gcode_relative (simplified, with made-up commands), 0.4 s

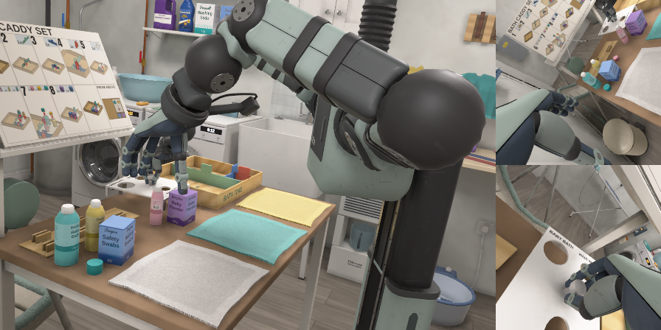R 532 -337 79, 1 -2 -100, 77 -64 2, 0, tips 11 30 103, 21 47 106, 3 37 102, -9 36 47. L 409 277 285, 0 0 -100, -76 64 0, 81, tips 13 10 103, 18 -89 104, 3 -89 105, -11 -90 102. Base. Camera 309 889 480, -4 -97 -25, -99 1 12

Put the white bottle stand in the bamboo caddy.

T1 G91 G1 X-0.5 Y-0.7 Z4.2
T1 M100 (thumb) -0.6 -1.0 0.6
T1 M100 (middle) 0.9 2.6 2.9
